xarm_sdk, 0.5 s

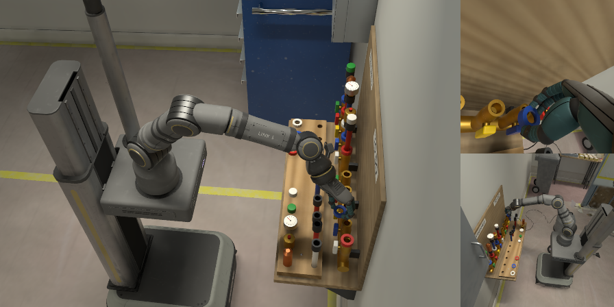R 612 -131 199, 2 -2 -100, 79 -61 3, 26, tips 12 18 104, 21 57 105, 5 57 105. Base. Camera 516 -925 1348, -15 64 -76, 99 15 -7
arm.set_servo_cartesian([612.2, -131.3, 198.9, 178.3, 0.1, 52.2])
arm.set_gripper_position(273)
arm.move_thumb(11.9, 18.4, 104.2)
arm.move_index(20.5, 57.1, 105.2)
arm.move_middle(5.0, 56.7, 105.0)
base.move(0.0, 0.0, 0.0)

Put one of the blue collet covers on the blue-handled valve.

arm.set_servo_cartesian([633.5, -145.9, 184.3, 177.9, 0.1, 52.2])
arm.set_gripper_position(118)
arm.move_thumb(13.5, 32.3, 101.2)
arm.move_index(19.7, 50.7, 103.6)
arm.move_middle(4.9, 50.7, 103.0)
base.move(0.1, -0.2, 0.0)
